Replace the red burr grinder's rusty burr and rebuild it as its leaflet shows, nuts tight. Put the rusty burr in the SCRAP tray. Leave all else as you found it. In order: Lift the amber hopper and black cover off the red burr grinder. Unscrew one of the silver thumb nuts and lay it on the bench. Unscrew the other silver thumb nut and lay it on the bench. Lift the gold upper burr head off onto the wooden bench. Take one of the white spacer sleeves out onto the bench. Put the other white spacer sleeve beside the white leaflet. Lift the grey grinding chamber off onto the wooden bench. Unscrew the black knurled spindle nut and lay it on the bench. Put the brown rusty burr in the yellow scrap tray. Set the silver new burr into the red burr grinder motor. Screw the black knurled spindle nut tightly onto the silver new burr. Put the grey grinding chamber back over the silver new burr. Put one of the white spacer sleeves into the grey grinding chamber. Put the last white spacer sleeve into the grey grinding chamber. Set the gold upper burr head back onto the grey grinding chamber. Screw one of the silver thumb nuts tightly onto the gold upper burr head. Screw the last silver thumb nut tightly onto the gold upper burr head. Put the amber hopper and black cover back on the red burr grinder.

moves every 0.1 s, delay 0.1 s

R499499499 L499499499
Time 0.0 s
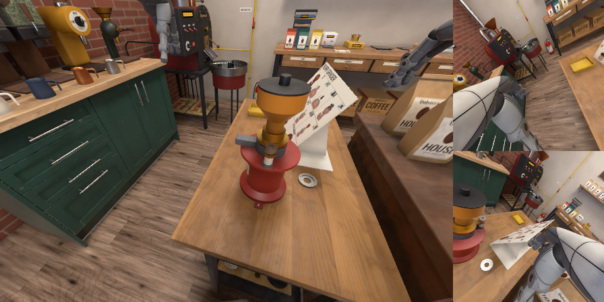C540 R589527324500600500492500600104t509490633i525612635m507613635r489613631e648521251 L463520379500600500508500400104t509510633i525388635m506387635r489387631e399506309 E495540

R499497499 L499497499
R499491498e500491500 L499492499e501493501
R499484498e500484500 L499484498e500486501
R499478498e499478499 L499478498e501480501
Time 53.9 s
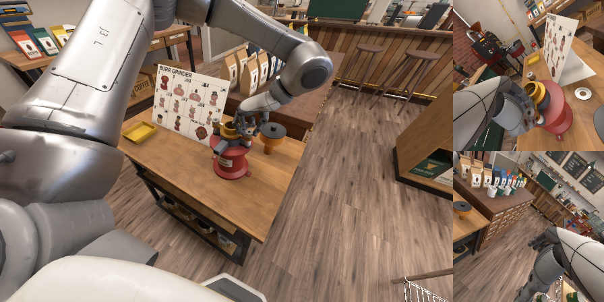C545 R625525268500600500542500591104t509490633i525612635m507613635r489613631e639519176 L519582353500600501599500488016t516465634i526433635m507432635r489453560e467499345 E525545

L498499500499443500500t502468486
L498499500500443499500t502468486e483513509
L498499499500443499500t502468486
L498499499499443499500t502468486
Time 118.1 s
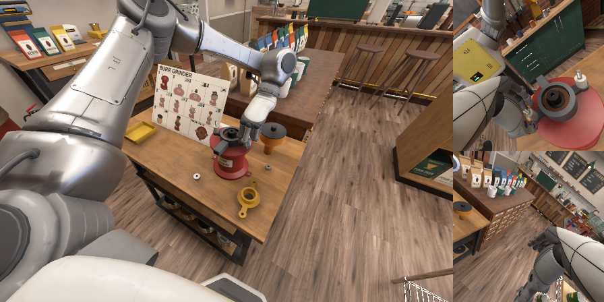C545 R625525268500600500542500591104t509490633i525612635m507613635r489613631e640519176 L519590353500600500554500584029t515472634i525426635m507427635r489457572e459514352 E525545

hold
L498500500
Lt501496500i500503500m500503500
Lt501493500i500507500m500506500
Lt502490500i500510500m500509500
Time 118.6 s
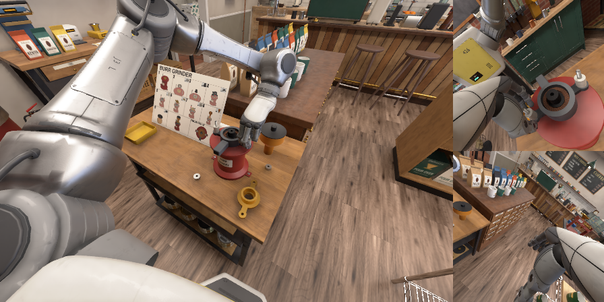C545 R625525268500600500542500591104t509490633i525612635m507613635r489613631e640519176 L518590353500600500555500584025t515470634i525428635m507428635r489457572e459514352 E525545

Lt501496500i500505500m500504500
Lt501496500i500505500m500505500
Lt500496498i500502499m500501499r500500499
Lt501489497i499505498m500504498r500500497
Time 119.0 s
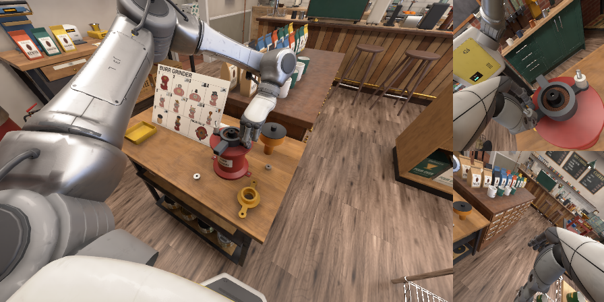C545 R625525268500600500542500591104t509490633i525612635m507613635r489613631e640519176 L518590353500600500555500584014t516465635i526435636m507434636r489457572e459514352 E525545

Lt502483494i498507497m500507496
L499495499t501483495r500500497e502496498
L499488499t501487496i499507498m500507498r500500497
L499481499t501490497i499506498m500505498r500500497
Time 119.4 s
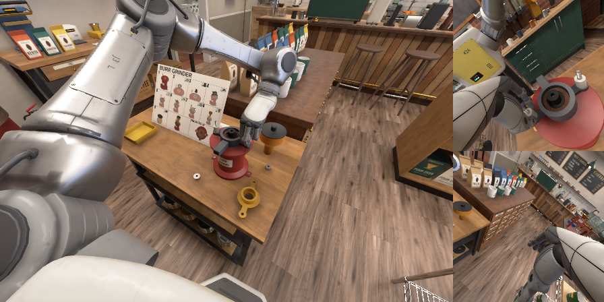C545 R625525268500600500542500591104t509490633i525612635m507613635r489613631e640519176 L519588353500600500555500584012t516463634i525435635m507434635r489457568e459513352 E525545

L498477499t501490497r500500497
L502477498t501489497r500499497
L509479496500501500500t501489497r500499497
L524487491500504500500t501488496m499506498r500499497
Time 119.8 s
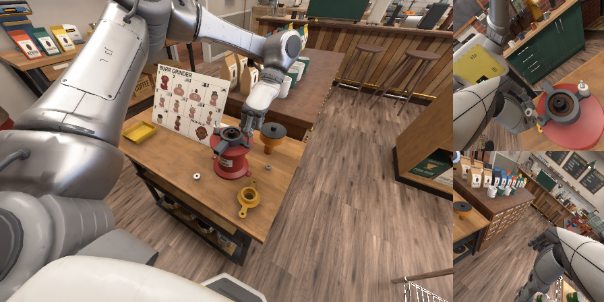C545 R625524268500600500542500591104t509490633i525612635m507613635r489613631e640519176 L520579353500600500555500584012t516463634i525435635m507434635r489456564e459508350 E525545

L540499485500507500500t501487495i499507498m499507497
L547516483500509500500t501485495i499508498r500499498e552512494
L543534484500511500500t501484495m500508497
L531548488500511499500t501485495r500498499
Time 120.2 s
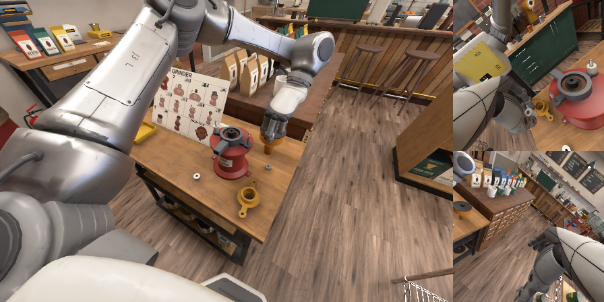C545 R625525268500600500542500591104t509490633i525612635m507613635r489613631e640519176 L537582347499600500564501577011t516463634i526435635m506435635r489455561e474510348 E525545

L516557493501511499500t501485495
L504561497501510499500t501485495
L500563498500509499500t501485495
L499560499500508499500t501485495e516535500
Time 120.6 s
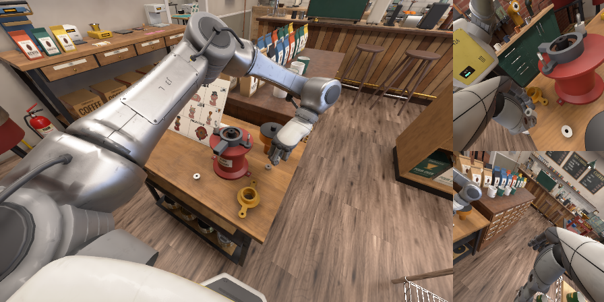C545 R624524268500600500542500591104t509490633i525612635m507613635r489613631e639519176 L544607344499600500575501566011t516463634i526435635m507435635r489453560e488524348 E525545

L499551500501507499500t501485495
L498538499501505499500t501485495
L498525499t501485495
L498512499501501500500t501485495
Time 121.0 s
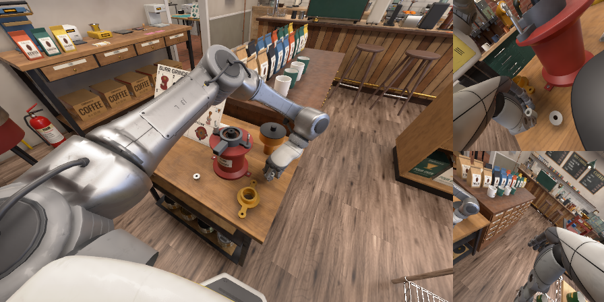C545 R624525268500600500542500591104t509490633i525612635m507613635r489613631e639519176 L544628344500600499581501559011t516463634i526435635m507435635r489453560e493537348 E525545

Lt500487496i499507498m500507497
Lt500490497i499505498m500505498
Lt500490497
L499500500t500489497
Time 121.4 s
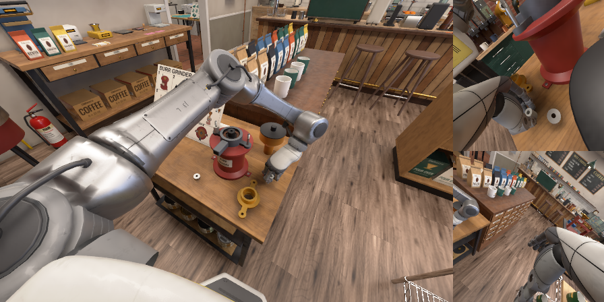C545 R624525268500600500542500591104t509490633i525612635m507613635r489613631e640519176 L544630344499600500581500559012t516463634i526436635m507435635r489453560e494539348 E525545

Lt500495498i499503499m500503499
L499499500500499500500t500499500i500500501m500501500
Lt500501500m500499500
Li500499500
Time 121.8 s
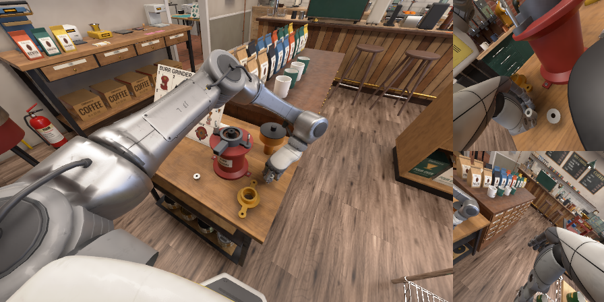C545 R624525268500600500542500591104t509490633i525612635m507613635r489613631e640519176 L544630344499600500581501559014t516465634i526435636m507434635r489453560e494540348 E525545

Lm500499500
Lt500501500i500498500m500498500
L498499499t499504500i500495500m500495500
Lt499507500i500493500m500493500r500502505
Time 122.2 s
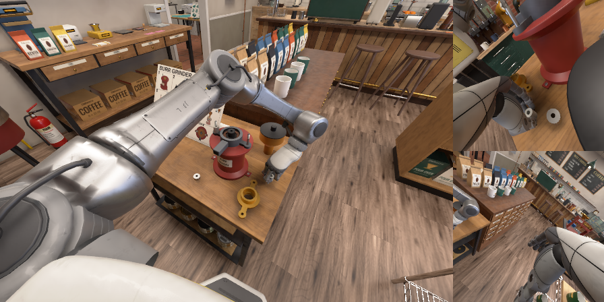C545 R624525268500600500542500591104t509490633i525612635m507613635r489613631e640519176 L544630344499600500581501559019t516466634i526432636m507431635r489453560e494540348 E525545

L499495499m500495500r500503507
L499488499m500498500r500503507
L499475500r500501506
L498460500500498499500
